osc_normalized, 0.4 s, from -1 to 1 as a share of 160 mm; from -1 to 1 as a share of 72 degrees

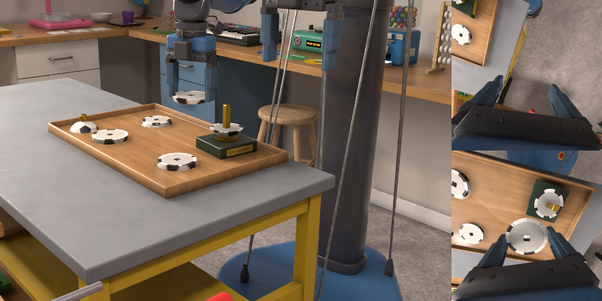R 435 -116 140, 1 0 -100, -19 98 -1, 80. L 576 223 275, 0 0 -100, 0 100 0, 94. Base. Camera 1324 651 426, -75 -57 -34, -61 79 1

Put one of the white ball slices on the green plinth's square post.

[-0.279, 0.294, -0.007, 0.002, 0.000, -0.154, -0.60, 0.000, 0.000, 0.000, 0.000, 0.000, 0.000, -1.00, 0.000, 0.000, 0.000]
